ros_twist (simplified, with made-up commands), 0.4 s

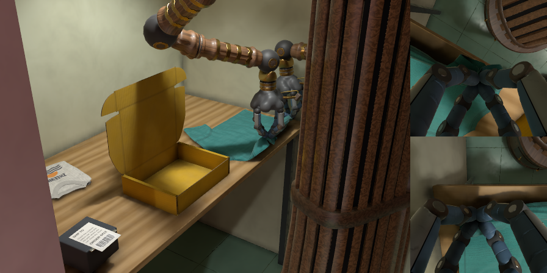R 566 -286 59, -14 -7 -99, 28 95 -11, 7, tips 0 -14 174, 10 -4 172, 0 12 173, -13 -1 173. L 400 -56 90, -5 -3 -100, -96 -26 6, 7, tips 0 15 174, 12 1 173, -1 -12 173, -11 -1 172. Base. Camera -875 864 829, 80 -41 -43, -46 -89 -1

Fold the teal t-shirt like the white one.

right_twist: {linear: {x: 0.029, y: 0.015, z: 0.012}, angular: {x: -0.09, y: 0.18, z: 0.00}}
right_gripper: {position: 0.000}
right_thumb: {thumb_x: 0.000, thumb_y: 0.000, thumb_z: 0.000}
right_index: {index_x: 0.000, index_y: 0.000, index_z: 0.000}
right_middle: {middle_x: 0.000, middle_y: 0.000, middle_z: 0.000}
right_ring: {ring_x: 0.000, ring_y: 0.000, ring_z: 0.000}
left_twist: {linear: {x: 0.063, y: 0.035, z: 0.029}, angular: {x: -0.04, y: 0.06, z: 0.00}}
left_gripper: {position: 0.000}
left_thumb: {thumb_x: 0.000, thumb_y: 0.000, thumb_z: 0.000}
left_index: {index_x: 0.000, index_y: 0.000, index_z: 0.000}
left_middle: {middle_x: 0.000, middle_y: 0.000, middle_z: 0.000}
left_ring: {ring_x: 0.000, ring_y: 0.000, ring_z: 0.000}
cmd_vel: {linear: {x: 0.000, y: 0.000}, angular: {z: 0.000}}
